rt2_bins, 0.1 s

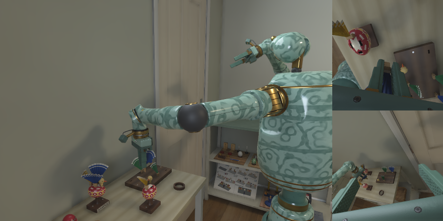R 421 -89 570, 52 75 -41, 67 -66 -34, 110. L 388 564 157, -5 -1 -100, 99 -17 -5, 14. Base. Camera -371 1037 585, 76 -61 -22, -62 -78 -1

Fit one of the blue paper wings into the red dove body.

0 128 128 128 128 128 128 0 119 129 128 124 127 94 254 128 128 128
